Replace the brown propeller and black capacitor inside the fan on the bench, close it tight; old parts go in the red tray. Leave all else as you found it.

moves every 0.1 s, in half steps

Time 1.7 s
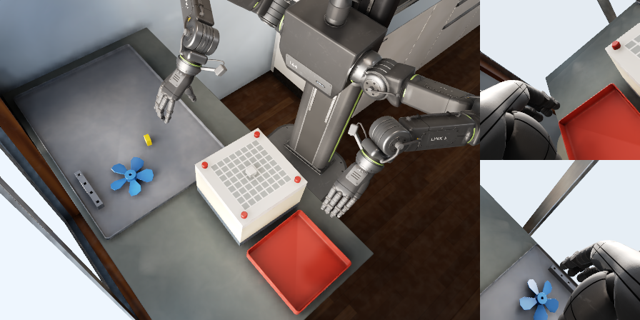C557 R470705421500600500429500429080t513490603i518589604m503590605r489590602l476588586e478661514 L572714364500600500570500571081t513510603i518411604m503410605r489410602l476412586e661679399

R499498503 L499498503
L499492503
L499480503
L501472504
L501466504
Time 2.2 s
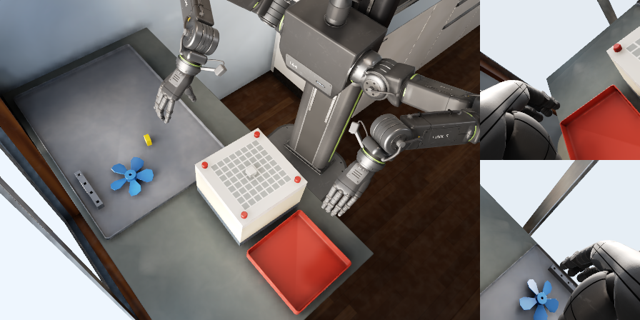C557 R470705421500600500429500429080t513490603i518589604m503590605r489590602l476588586e478661514 L572711364500600500570500571081t513510603i518411604m503410605r489410602l476412586e661678400

L501472504
hold
hold
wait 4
L502498503
L503496505
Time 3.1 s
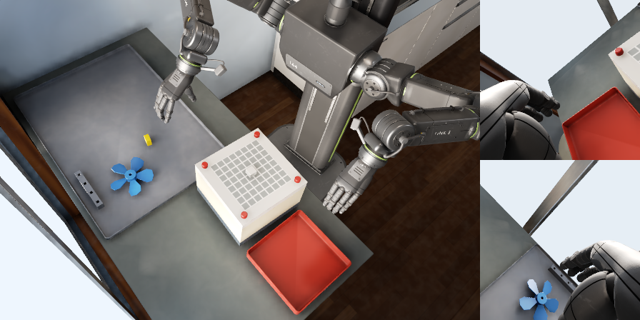C557 R470705421500600500429500429080t513490603i518589604m503590605r489590602l476588586e478661514 L572709364500600500570500571081t513510603i518411604m503410605r489410602l476412586e660676400

hold
hold
L499498503
hold
hold
B500502500
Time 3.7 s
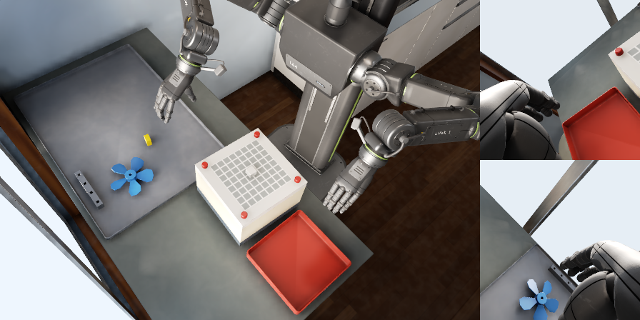C557 R470705421500600500429500429080t513490603i518589604m503590605r489590602l476588586e478661514 L572708364500600500570500571081t513510603i518411604m503410605r489410602l476412586e660676401

R502500503 B501510499
B503525497
B505538495
B506543495
B506538496
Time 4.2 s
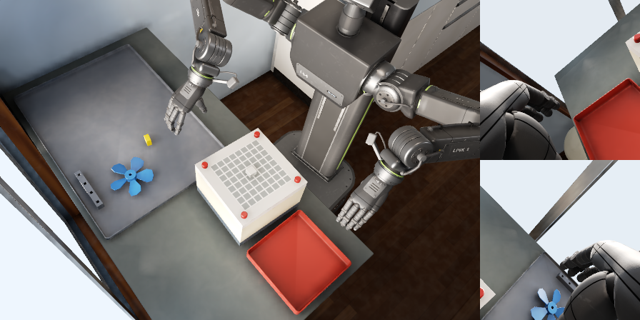C557 R477705412500600500429500430080t513490603i518589604m503590605r489590602l476588586e487661504 L578709353500600500571500570081t513510603i518411604m503410605r489410602l476412586e667676389

B504524498
hold
hold
hold
L503500500
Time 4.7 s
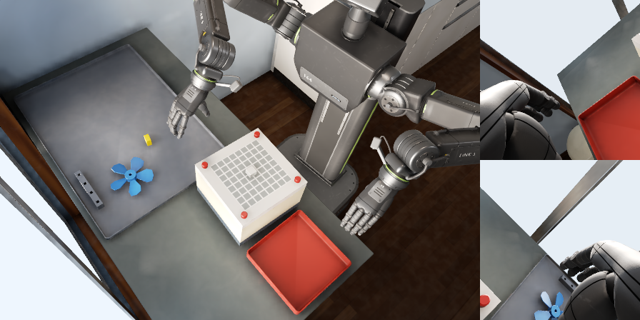C557 R479705409500600500428500430080t513490603i518589604m503590605r489590602l476588586e490662501 L580708350501600500571500570081t513510603i518411604m503410605r489410602l476412586e670676384

hold
hold
hold
hold
E499499
